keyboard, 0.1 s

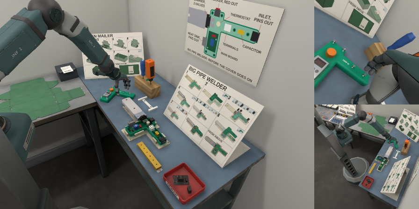R -192 645 979, 4 100 -2, 44 1 90, 66, tips 15 6 125, 21 87 126, 4 87 125. Base. Camera 1520, 1 61 80, 100 -1 0

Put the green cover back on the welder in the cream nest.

> a7 f3 w16 q1
